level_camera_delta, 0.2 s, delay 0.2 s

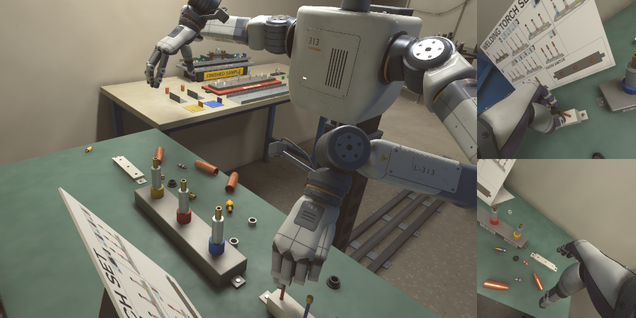R -154 240 859, 0 100 0, -75 0 -66, 96, tips 15 -12 123, 21 106 124, 4 106 125, -13 107 122, -28 104 102. L 108 411 371, 1 100 0, 56 0 83, 10, tips 15 -29 125, 15 -64 126, 6 -44 75, -10 -40 66, -21 -39 60. Base. Camera 502, 3 48 88, 100 -7 0

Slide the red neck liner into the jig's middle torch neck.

Rt500500500i500500500m500500500r500500500l500500500 L500505500500500500501t500500500i500500499m499500500r500500500l500500500 B500500500
